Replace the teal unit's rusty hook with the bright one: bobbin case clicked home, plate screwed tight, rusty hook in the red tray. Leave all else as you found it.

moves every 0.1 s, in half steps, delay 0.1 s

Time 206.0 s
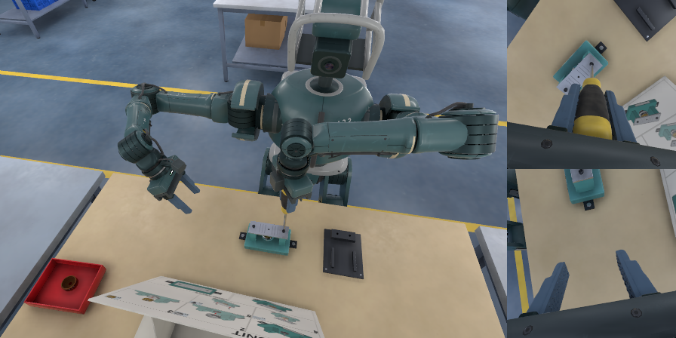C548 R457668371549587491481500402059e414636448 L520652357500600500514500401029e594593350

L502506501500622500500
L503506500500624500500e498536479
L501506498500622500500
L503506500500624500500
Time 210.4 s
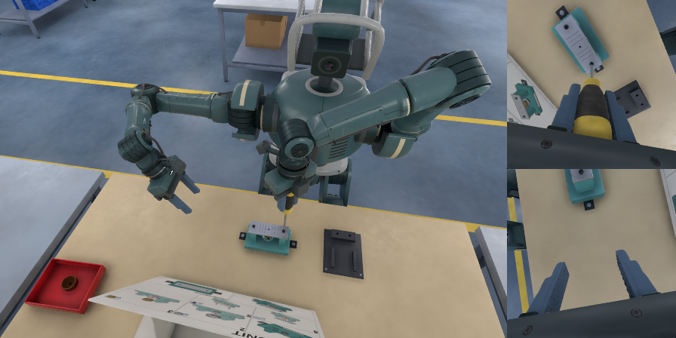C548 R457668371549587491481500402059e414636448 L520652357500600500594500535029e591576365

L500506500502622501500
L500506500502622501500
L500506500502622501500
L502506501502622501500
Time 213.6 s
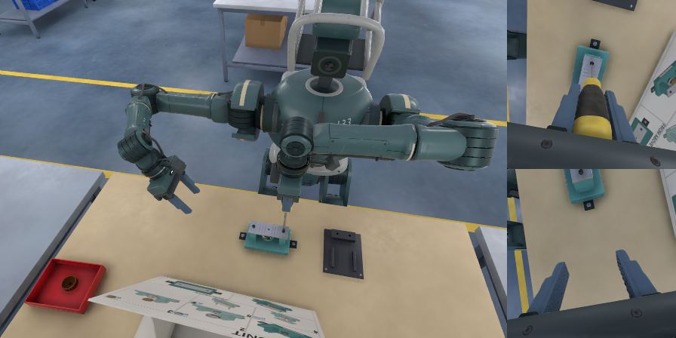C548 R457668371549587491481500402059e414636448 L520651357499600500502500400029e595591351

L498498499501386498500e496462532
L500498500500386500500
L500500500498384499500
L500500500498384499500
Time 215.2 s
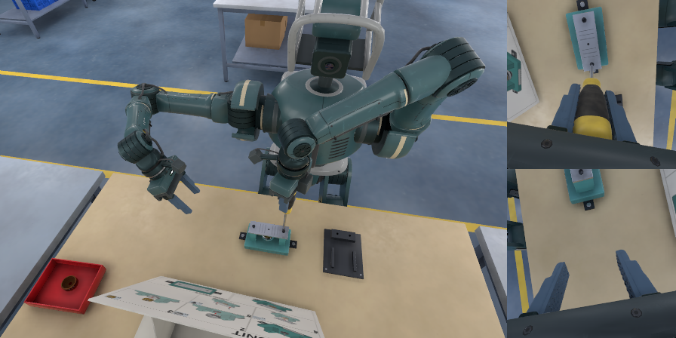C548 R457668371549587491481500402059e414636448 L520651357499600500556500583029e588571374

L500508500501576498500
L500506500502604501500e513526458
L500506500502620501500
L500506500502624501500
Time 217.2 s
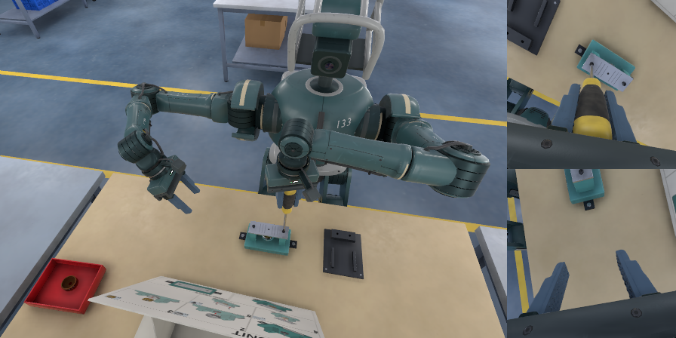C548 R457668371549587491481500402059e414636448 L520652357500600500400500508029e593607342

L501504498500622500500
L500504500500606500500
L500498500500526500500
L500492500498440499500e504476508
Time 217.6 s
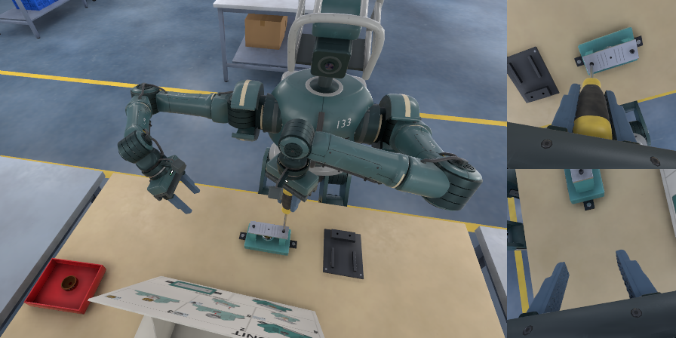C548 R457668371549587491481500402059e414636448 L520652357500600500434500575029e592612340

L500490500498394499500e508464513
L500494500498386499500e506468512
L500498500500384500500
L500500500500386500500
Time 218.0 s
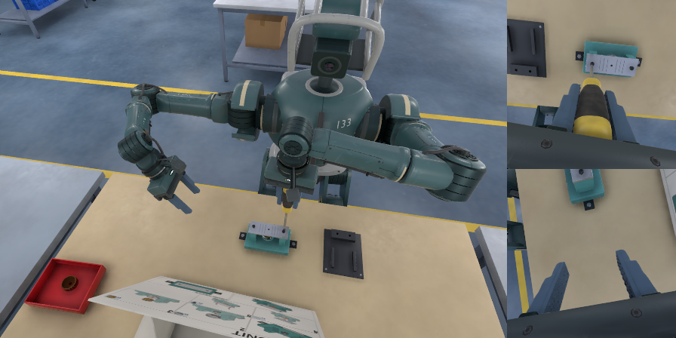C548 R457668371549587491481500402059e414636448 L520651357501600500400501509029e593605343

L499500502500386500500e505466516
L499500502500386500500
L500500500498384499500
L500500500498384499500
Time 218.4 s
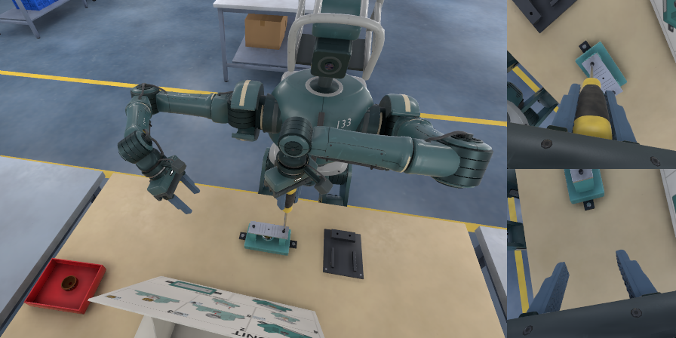C548 R457668371549587491481500402059e414636448 L520651357500600500426501432029e594598346

L498498499497384500500e504462522
L500498500499384502500
L500500500500384500500
L500500500500384500500e499464529
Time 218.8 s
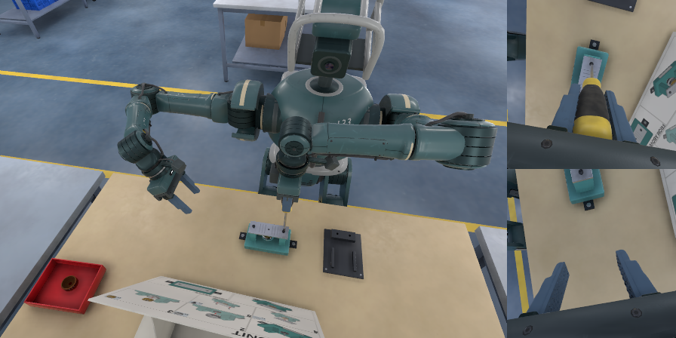C548 R457668371549587491481500402059e414636448 L520651357500600500502500400029e595591351

L498500499498384499500
L500500500498386499500
L500500500498384499500
L500498500500386500500e492462539
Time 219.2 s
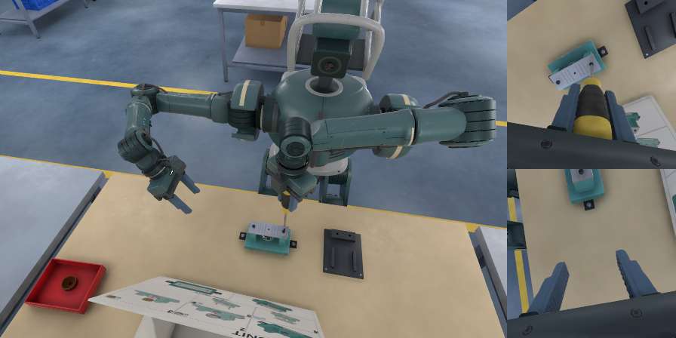C548 R457668371549587491481500402059e414636448 L520651357500600500577500436029e593583357

L500498500500384500500
L501500498498386499500
L501502498498386499500
L500502500498386499500
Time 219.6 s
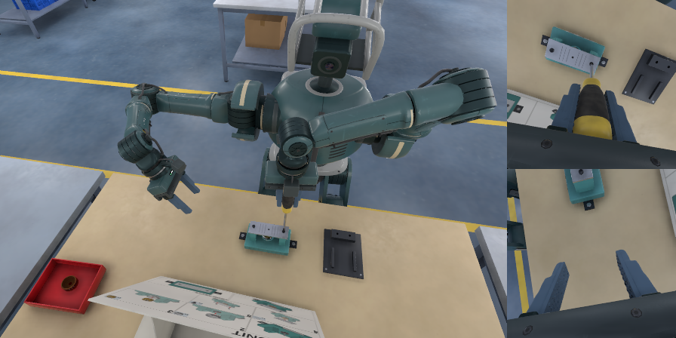C548 R457668371549587491481500402059e414636448 L520651357500600500599500515029e591576366

L500500500498386499500
L500500500498394499500e480472552
L500500500500430500500
hold
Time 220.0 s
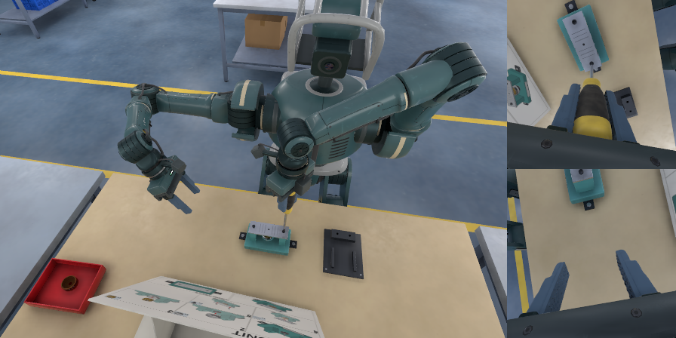C548 R457668371549587491481500402059e414636448 L520652357501600500559500581029e587570376

L500500500500496500500
hold
hold
L500508500500520500500
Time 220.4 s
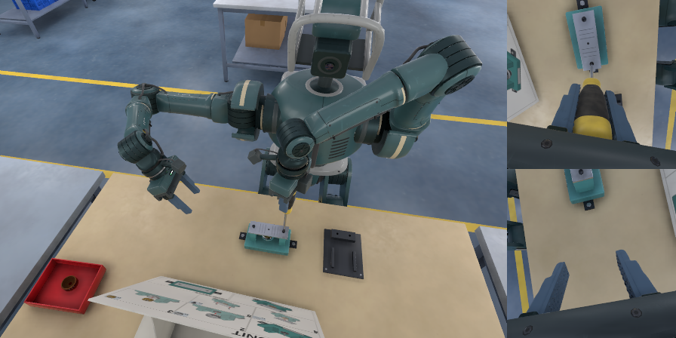C548 R457668371549587491481500402059e414636448 L520652357500600500555500584029e587570376

L500512500502544501500
L500510500502576501500
L500510500502602501500
L500510500502616501500
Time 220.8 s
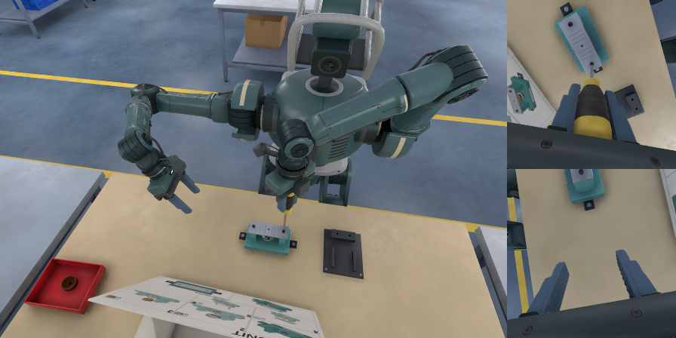C548 R457668371549587490481500402059e414636448 L520652357500600500589500546029e590574369

L500510500502620501500
L502510501502620501500e514536453
L502510501502620501500e511536458
L502508501503620500500e508540459
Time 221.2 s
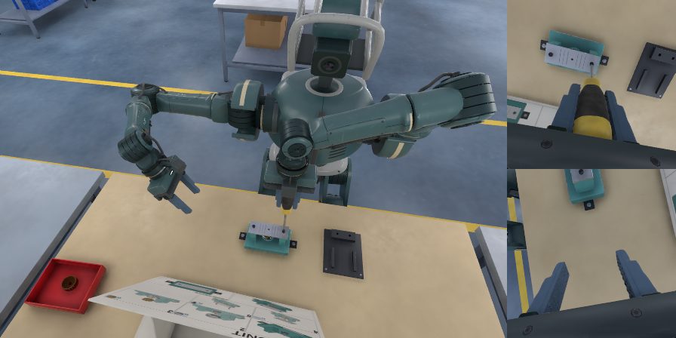C548 R457668371549587490481500402059e414636448 L520652357500600499593500462029e593581360

L500508500503618500500e505542459
L502508501503620500500e505542462
L502508501502618501500e503542465
L502508501502620501500e504542468
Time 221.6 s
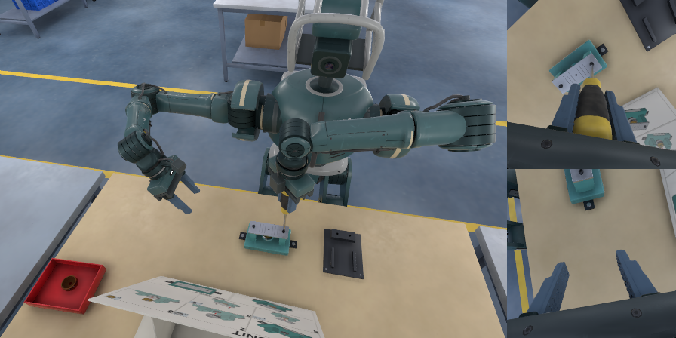C548 R457668371549587491481500402059e414636448 L520652357500600499532500405029e594589352

L503508500503620500500e500542470
L503508500501618498500e498540472
L503508500501620498500e497540473
L503508500501622498500e496540478
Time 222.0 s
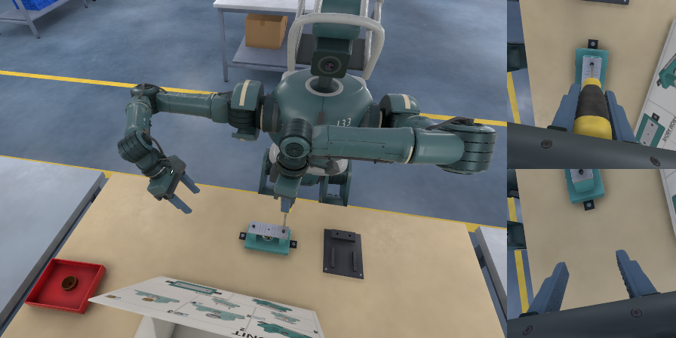C548 R457668371549587490481500402059e414636448 L520652357500600500458499409029e595595348

L503508500501620498500e497538480
L501508498501620498500e496538482
L501508498500618500500e496536482
L501508498500590500500e497528488
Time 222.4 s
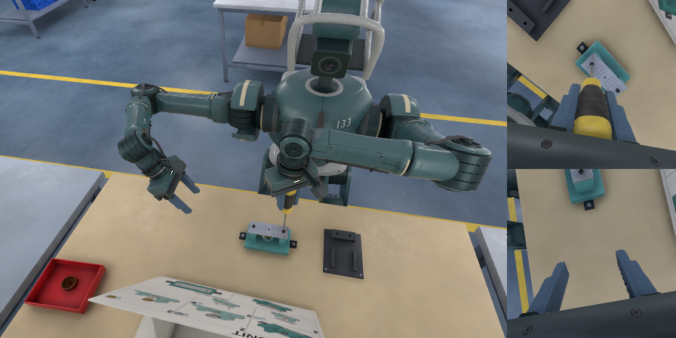C548 R457668371549587490481500402059e414636448 L520652357500600500402500481029e594604343

L500500500500496500500e500500500
Le499492504
hold
hold
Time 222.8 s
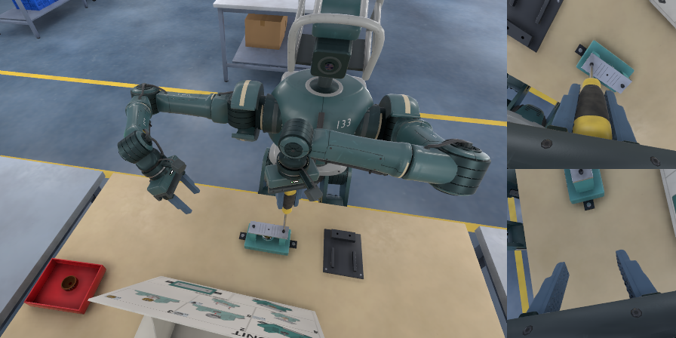C548 R457668371549587491481500402059e414636448 L520652357500600500402500480029e594604343

hold
L500500500500506500500
L500498500500512500500
L500492500500510500500
L500486500500502500500
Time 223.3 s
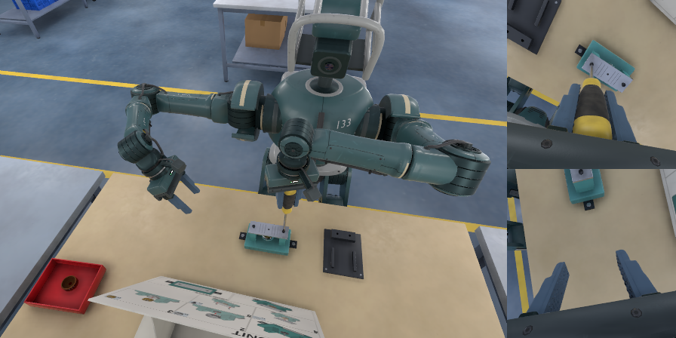C548 R457668371549587491481500402059e414636448 L520652357500600500401500485029e594604343

L497482500500490500500
L494480501500474500500
L489482502500448500500
L482486504500420500500
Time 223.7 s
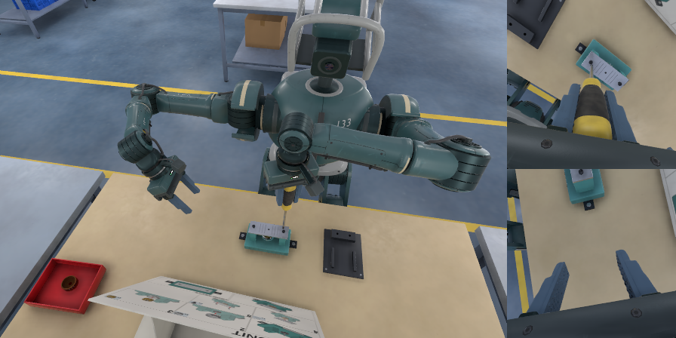C548 R457668371549587491481500402059e414636448 L519648357500600500406500466029e592601345

L478492504500402500500e484466523
L476498502500396500500e482464524
L475500504500392500500
L476500505500388500500
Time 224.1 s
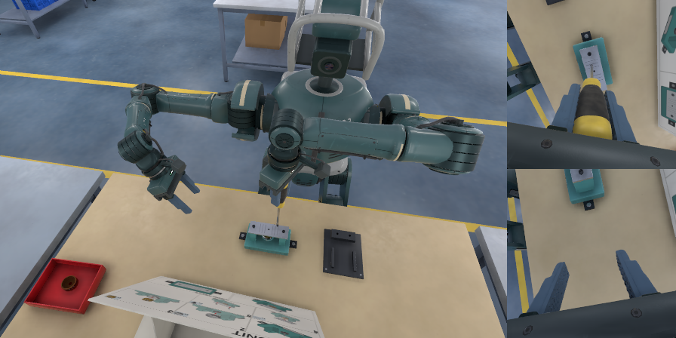C548 R457668371549587491481500402059e414636448 L514647358500600500455500411029e588594350

L476500505500388500500
L476498505500388500500
L475498504500390500500e477468535
L476500505498390499500
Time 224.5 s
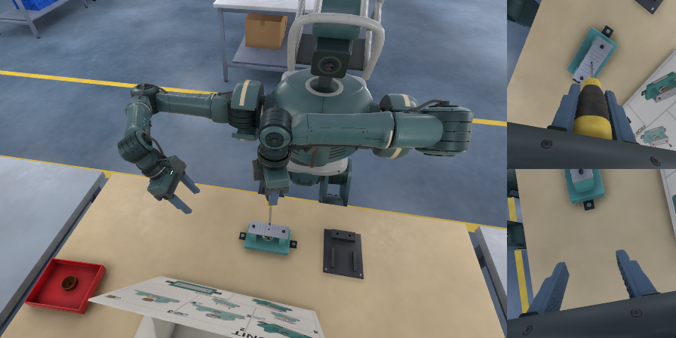C548 R457668371549587491481500402059e414636448 L509647359500600501534501406029e584588356

L476500505498388499500
L475500504500390500500
L476500502500390500500
L476500505498388499500
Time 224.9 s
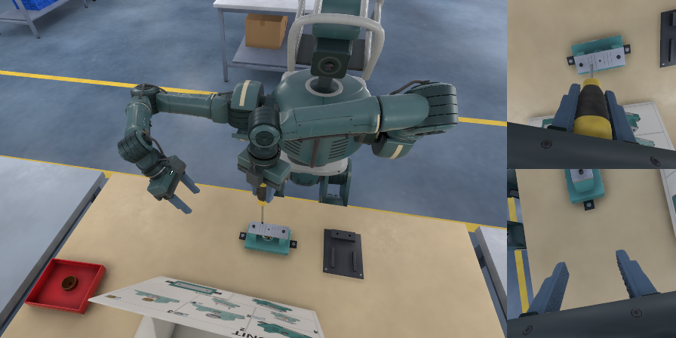C548 R457668371549587491481500402059e414636448 L504647360500600500592500461029e578583363

L476500505498394499500e470478545
L479502505500404500500e472482542
L484506501500430500500e480490527
L492510501500458500500
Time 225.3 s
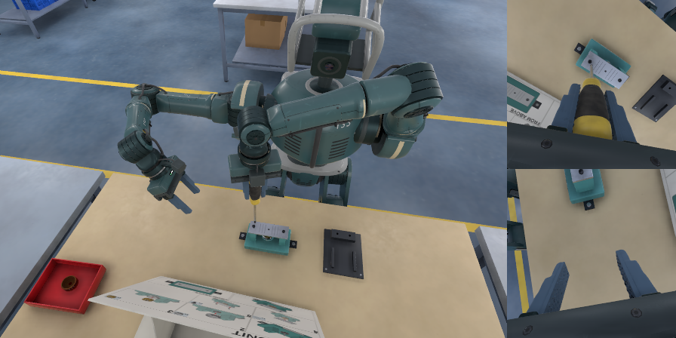C548 R457668371549587491481500402059e414636448 L500647361500600500597500523029e573579370

L497508500500480500500
hold
L500500500
hold
L500500500500494500500
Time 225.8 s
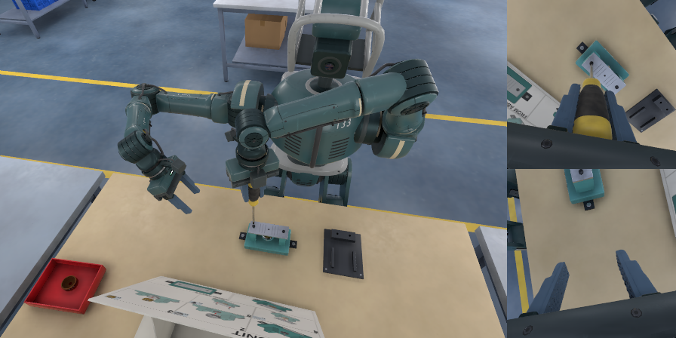C548 R457668371549587491481500402059e414636448 L499649361500600500593500536029e571579372

L499502502500462500500
L499504502500428500500e491492516
L497504500498412499500e493494512
L498504499500410500500e496500502
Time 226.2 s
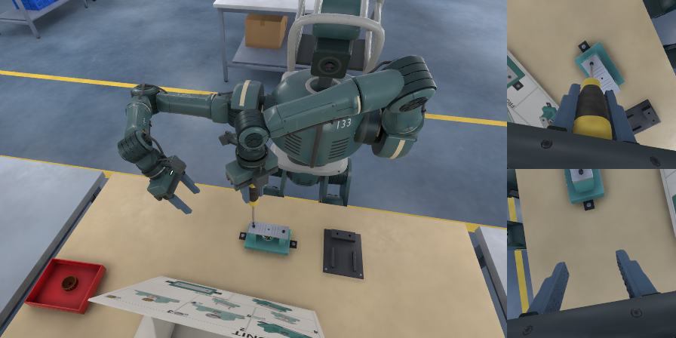C548 R457668371549587491481500402059e414636448 L499649361500600500580500559029e571578374

L500504500500410500500
L501504498501414498500
L500502500501446498500
hold
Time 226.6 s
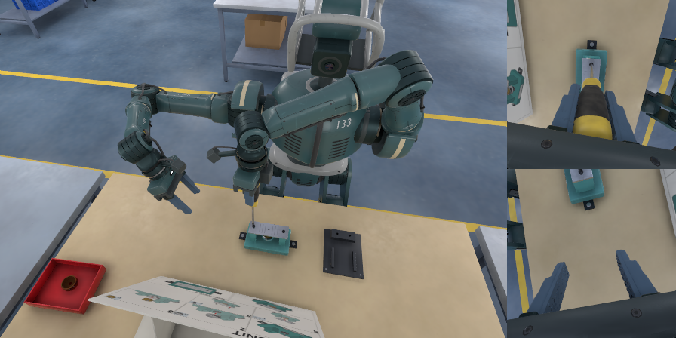C548 R457668371549587491481500402059e414636448 L499650361500600501522499597029e569577378

hold
hold
L502506501497520500500
L502512501497544500500
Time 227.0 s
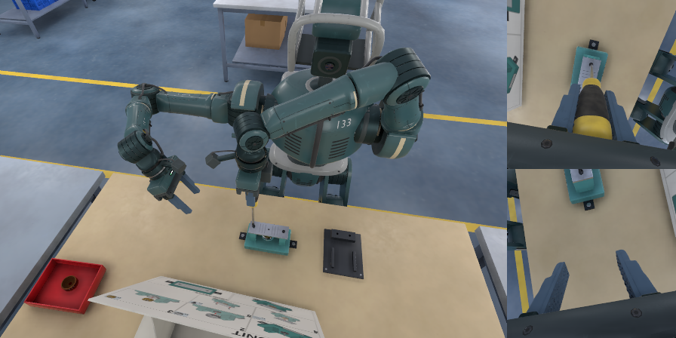C548 R457668371549587491481500402059e414636448 L499650361500600501521499598029e569577377

L502510501500576500500
L500506500502602501500
L500506500502616501500
L500506500502618501500
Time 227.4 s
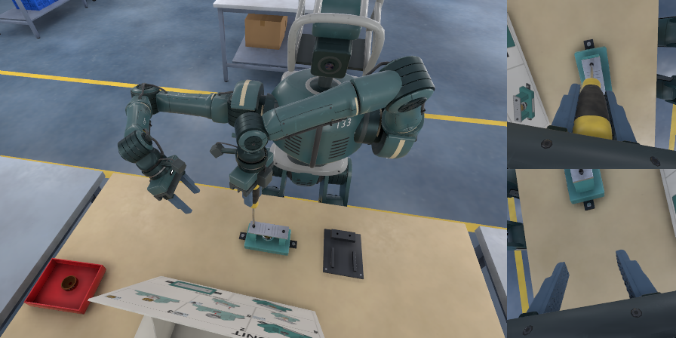C548 R457668371549587491481500402059e414636448 L499651361500600499572500569029e571580370

L500504500500620500500
L502504501500618500500
L502504501502618501500
L503504500503618500500
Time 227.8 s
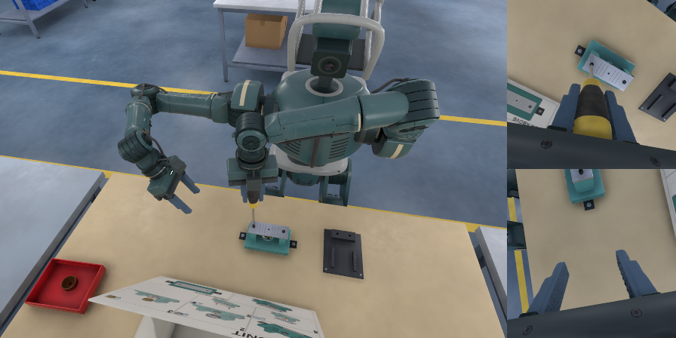C548 R457668371549587491481500402059e414636448 L499652361500600499600500500029e573585364

L501504498501618498500
L501504498501618498500
L501504498501618498500e500530476
L503504500501618498500
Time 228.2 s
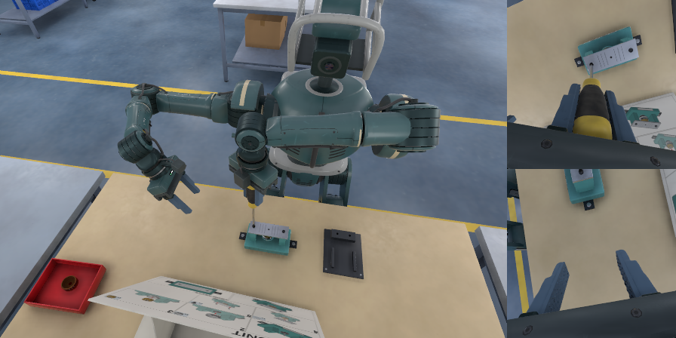C548 R457668371549587491481500402059e414636448 L499652361500600499557500418029e574593356

L503504500500620500500
L501504498501620498500
L502504497501620498500
L502504497501618498500
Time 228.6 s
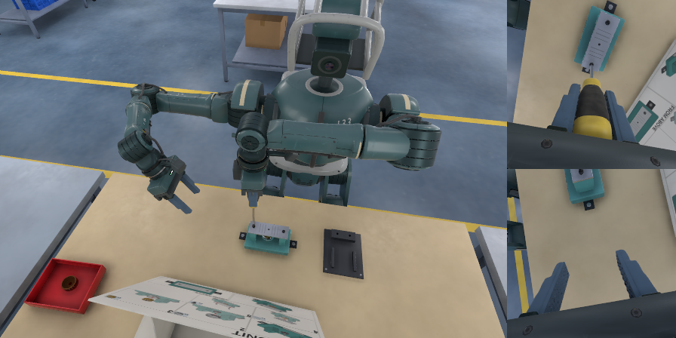C548 R457668371549587491481500402059e414636448 L499652361500600500473500404029e573600351

L502504497500618500500e498522489
L501504498498618499500
L500504497498620499500
L500504497498618499500
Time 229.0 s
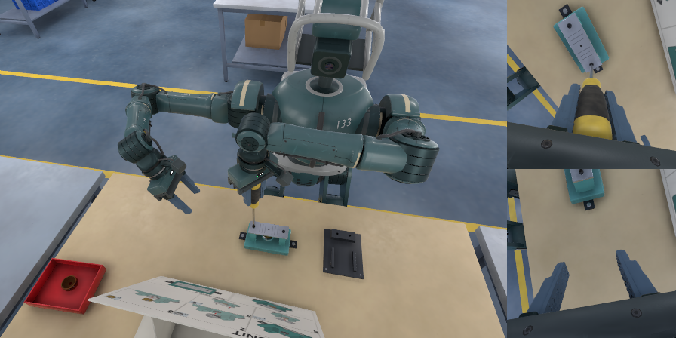C548 R457668371549587491481500402059e414636448 L499652361499600500409499458029e573605349

L500504497500618500500
L500504497498620499500
L500504497498620499500
L500504497498612499500e497508498
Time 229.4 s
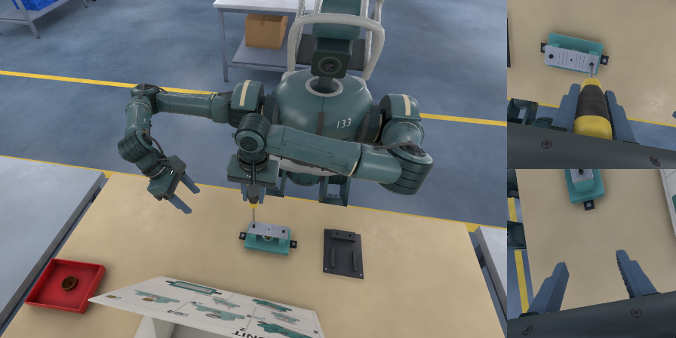C548 R457668371549587491481500402059e414636448 L499652361500600500409500542029e571610347

L500504497500570500500
L500504497498526499500
hold
hold
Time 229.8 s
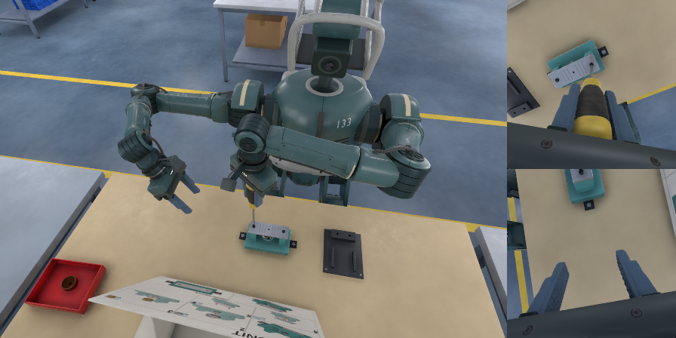C548 R457668371549587491481500402059e414636448 L499652361500600500435500576029e571611347

L501498498497452500500
L500492500497406500500e506472509
L500490500498386499500e505466514
L502494501498386499500
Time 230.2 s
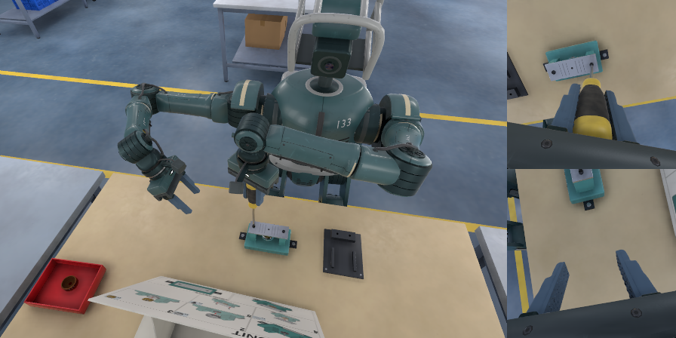C548 R457668371549587491481500402059e414636448 L499651361500600500409500540029e572606349

L502498501500386500500
L502500501499384502500
L502500501499384502500
L500498500500386500500
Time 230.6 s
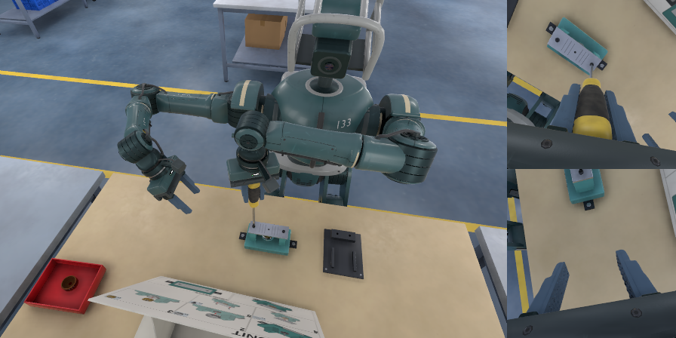C548 R457668371549587491481500402059e414636448 L499651361500600499409500459029e573601351

L500498500500384500500
L499500502500384500500e503468520
L500500503500386500500
L500500500500384500500
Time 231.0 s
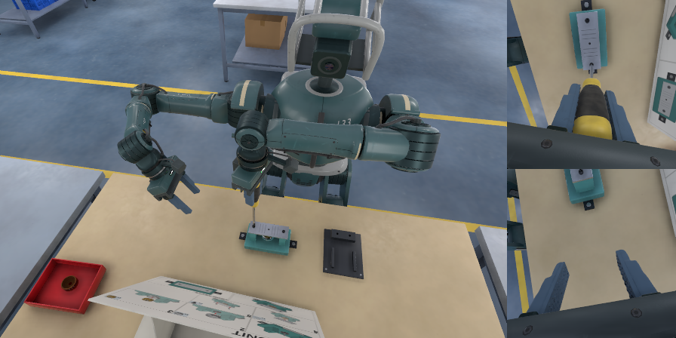C548 R457668371549587491481500402059e414636448 L499651361500600500471500404029e574595354

L500500500500384500500
L499500502497384500500
L499498502498384499500
L500498500500386500500e496466532
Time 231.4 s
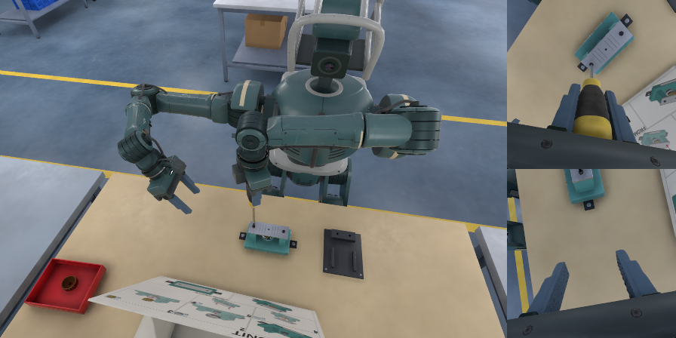C548 R457668371549587491481500402059e414636448 L499651361500600499544500410029e574591358

L498500499500384500500
L500500500498386499500
L499500502498386499500
L498500499499386502500
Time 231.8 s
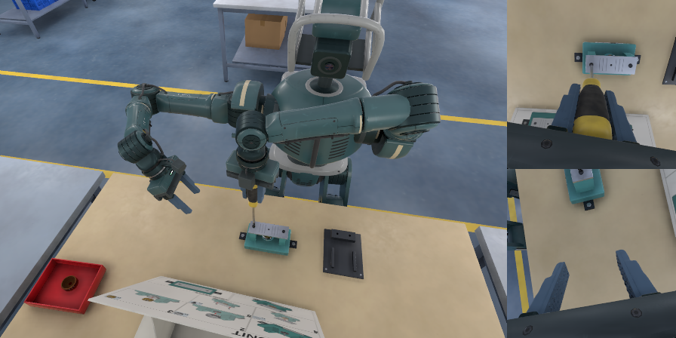C548 R457668371549587491481500402059e414636448 L499650361500600499599500484029e572583366

L498500499499384502500
L500500500500384500500
L500500500500384500500e489482532
L498502499500394500500
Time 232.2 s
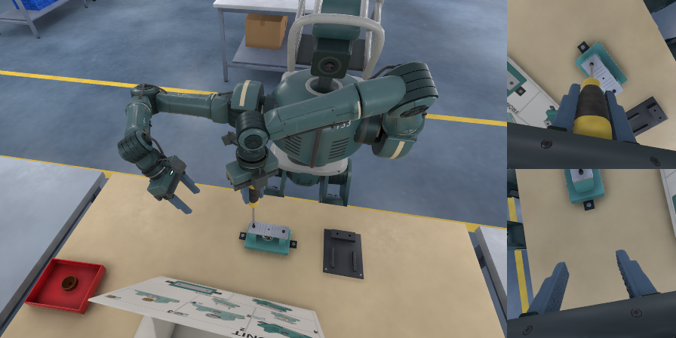C548 R457668371549587491481500402059e414636448 L499651361500600499578500563029e571578374

L501502498500432500500e495494514
L500500500500474500500
hold
hold
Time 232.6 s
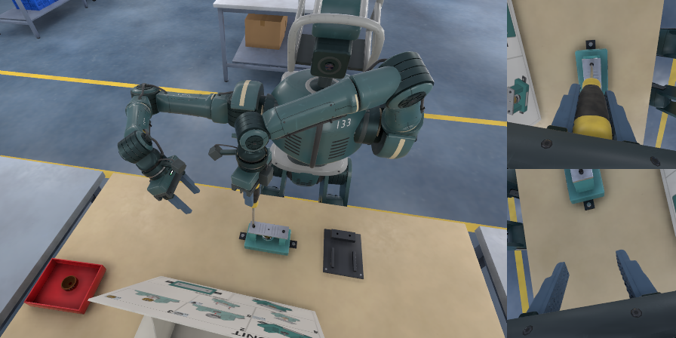C548 R457668371549587491481500402059e414636448 L499651361500600500545501589029e570577375

L500506500500520500500
L498510499501544498500
L497508500501576498500
L499506502502606501500
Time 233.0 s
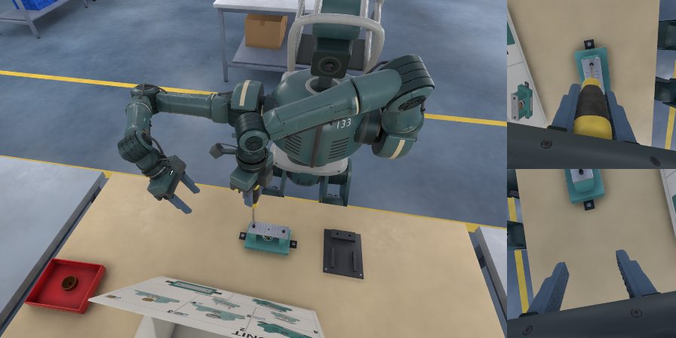C548 R457668371549587491481500402059e414636448 L499652361501600500564500577029e570580372

L502504501502620501500
L502504501503622502500
L502504501502622501500
L502504501503624500500
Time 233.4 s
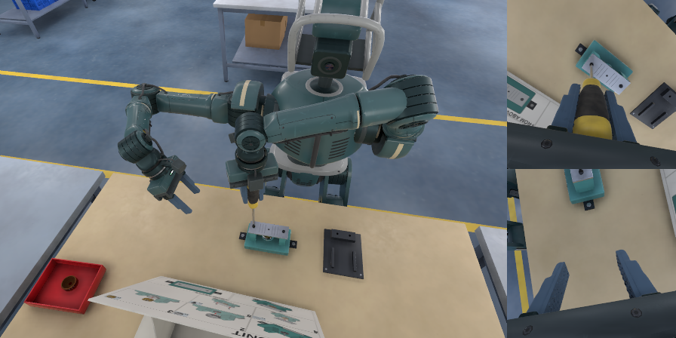C548 R457668371549587491481500402059e414636448 L499652361500600499599500513029e572584365

L500504500503624500500
L501504498503624500500e504532468
L503506500503622500500
L503506500502622501500
